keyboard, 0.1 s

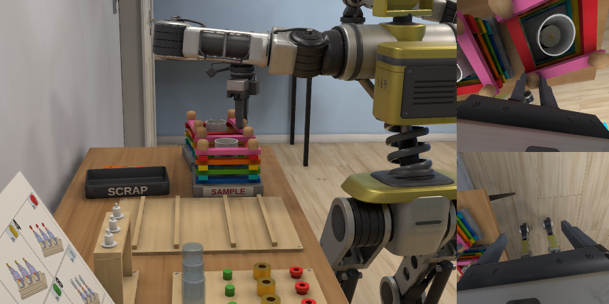R 352 267 1775, 0 100 0, 98 0 19, 110. L 39 387 1638, 0 100 0, 34 0 94, 26. Base. Camera 509, 0 28 96, 100 -1 0

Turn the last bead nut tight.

L> e12 x25
